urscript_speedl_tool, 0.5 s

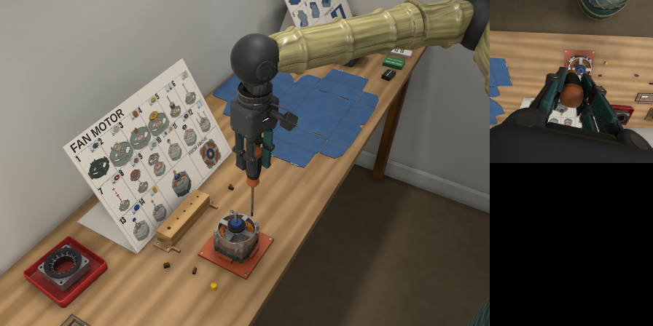R 21 657 726, 0 100 -1, -71 0 -70, 27. Camera 921, 0 68 74, 100 0 0

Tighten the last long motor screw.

speedl(in_tool([-0.037, 0.008, 0.000, 0.01, 0.00, -1.91]), a=5)
rq_move(254)
